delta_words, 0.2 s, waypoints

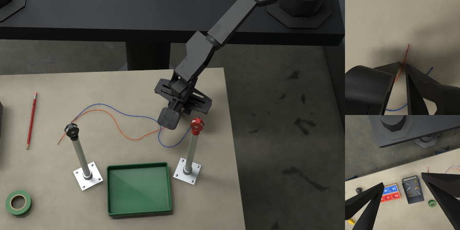R -496 825 728, -1 100 5, 100 1 4, 66. L 77 1165 594, 2 100 1, 90 -1 -43, 11. Camera 1178, 4 89 45, 100 -4 0

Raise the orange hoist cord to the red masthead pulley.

R right 0 tipaway 0 L left 2 away 1 tipaway 0 close 11
